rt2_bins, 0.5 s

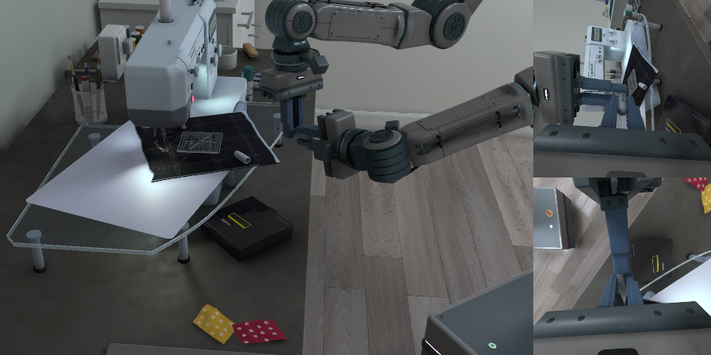R 717 -200 208, 1 13 -99, 99 11 3, 13. L 715 -167 211, 12 -97 -23, -7 23 -97, 13. Camera 1369 790 821, -44 -73 -52, -86 51 2

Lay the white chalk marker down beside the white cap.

0 129 118 126 128 128 128 255 128 128 128 128 128 128 177
